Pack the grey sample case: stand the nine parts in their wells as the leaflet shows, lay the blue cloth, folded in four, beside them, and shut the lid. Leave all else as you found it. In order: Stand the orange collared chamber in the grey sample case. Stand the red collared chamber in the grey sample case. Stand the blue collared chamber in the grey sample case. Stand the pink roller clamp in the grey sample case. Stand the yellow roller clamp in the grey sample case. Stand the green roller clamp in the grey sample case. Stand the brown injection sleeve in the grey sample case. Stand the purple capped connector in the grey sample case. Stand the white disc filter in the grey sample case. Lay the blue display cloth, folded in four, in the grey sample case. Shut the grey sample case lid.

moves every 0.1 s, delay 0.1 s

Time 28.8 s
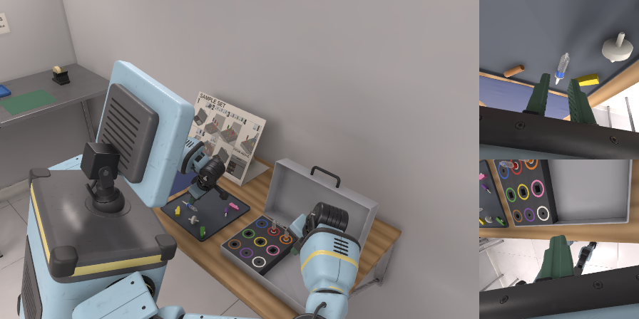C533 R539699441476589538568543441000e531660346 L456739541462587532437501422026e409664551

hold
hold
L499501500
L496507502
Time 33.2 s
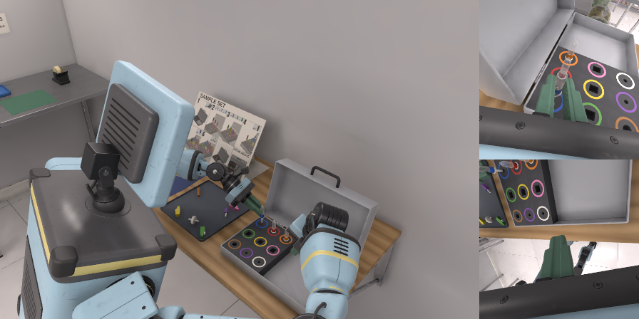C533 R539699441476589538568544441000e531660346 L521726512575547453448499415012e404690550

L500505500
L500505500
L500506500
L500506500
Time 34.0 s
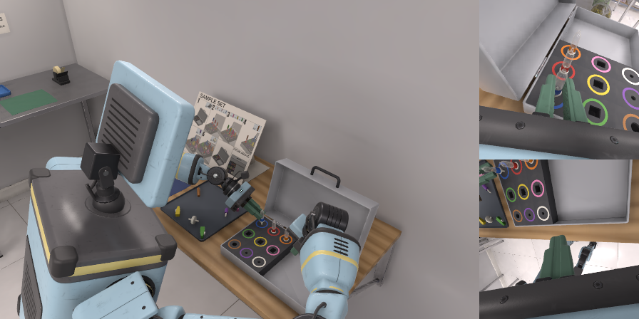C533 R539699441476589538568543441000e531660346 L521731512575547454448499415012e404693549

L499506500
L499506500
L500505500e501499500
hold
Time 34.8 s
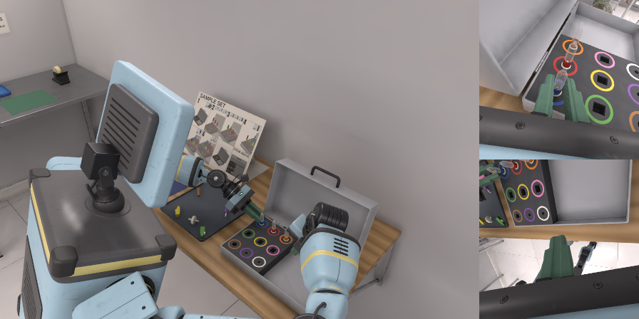C533 R539699440476589538568544441000e531660346 L521734512575547454448499415022e405694549

hold
L499499501
L495494503
L490487506
L487482510497497504500
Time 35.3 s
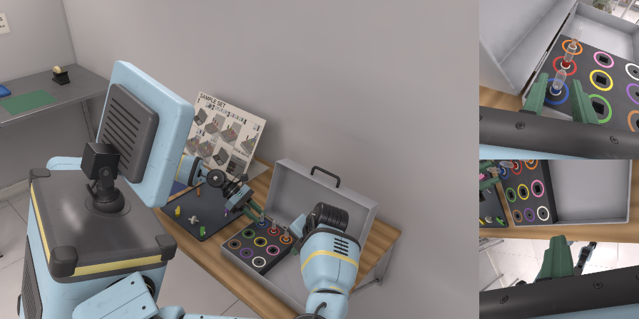C533 R539699440476589538568544441000e531660346 L520733513575547454448499415031e404693549

L486481511494493510500
L488485512490488518500
L489492512486484524500
L490498512486480527500
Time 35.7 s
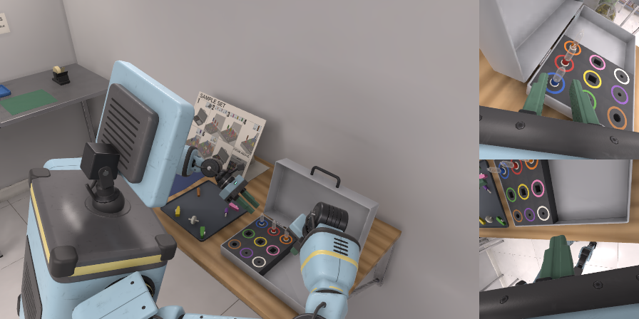C533 R539699441476589538568544442000e531660346 L515726517572554457458484411031e399684552

L491501512486478527500
L492501512487476526500
L492502512489474525500e510478499
L492503511490473524500e511478498
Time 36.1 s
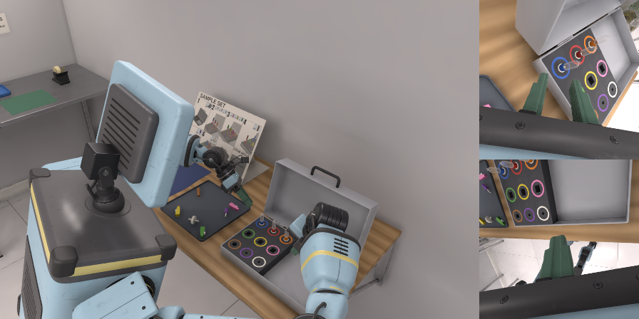C533 R539699440476589538568543441000e531660346 L510725522560571464501455411031e402675553

L492504512491472524500
L493503512492471523500
L492504511493470522500
L492504511495469520500
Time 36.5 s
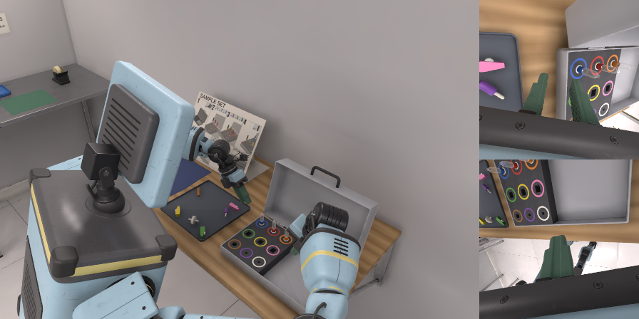C533 R539699440476589538568543441000e531660346 L507727527544586474553452430031e407666552

L492504512497468519500
L492504511499468519500
L492504511500467518500e519485491
L492504511502466516500
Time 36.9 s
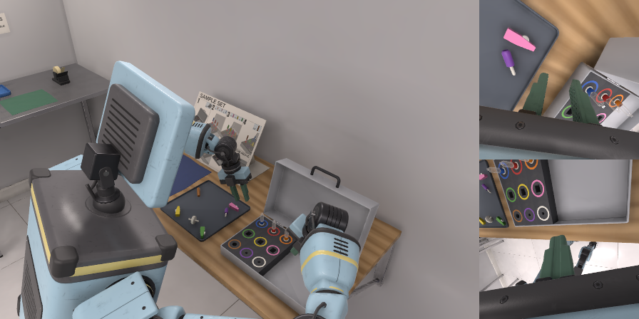C533 R539699441476589538568543441000e531660346 L504729532529594484587467463031e414661549

L492504511504466515500
L492505511505466515500
L492505511506466513500
L492506511508466512500
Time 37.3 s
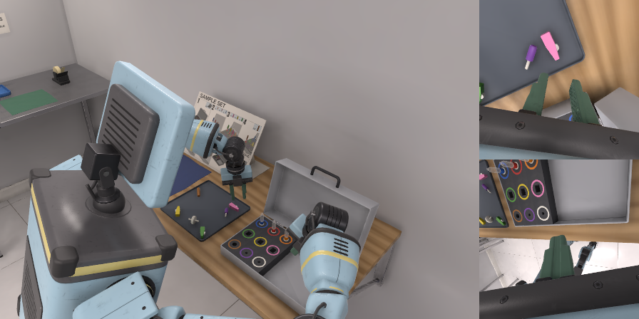C533 R539699440476589538568543441000e531660346 L500731537507600499598494518031e422657545

L492507511510466511500
L493510510511467510500
L494512509512470508500
L495516506509479505500
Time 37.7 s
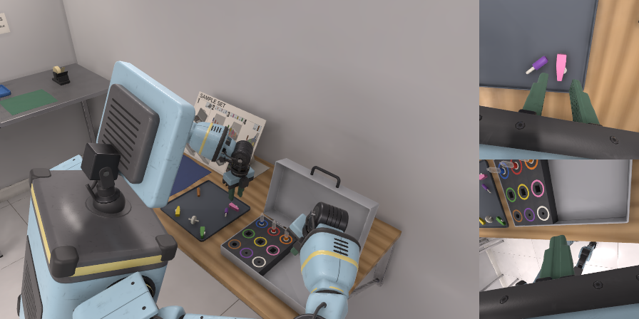C533 R539699440476589538568543441000e531660346 L497734541490599509580503560031e430656540

L497518503505489503500e511506493
L499513501502496501500
L500505500501499500500
hold
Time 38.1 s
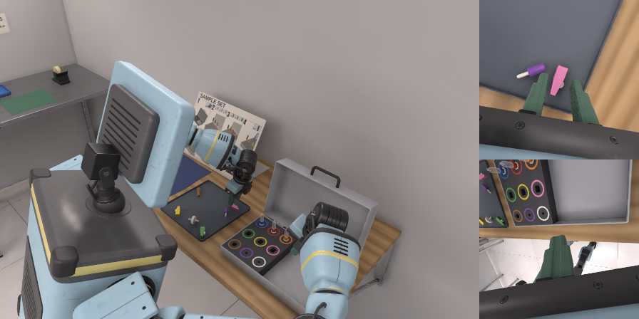C533 R539699441476589538568543441000e531660346 L495741544479597515560500580031e435658537

hold
L504506498
L506512497
L505515497
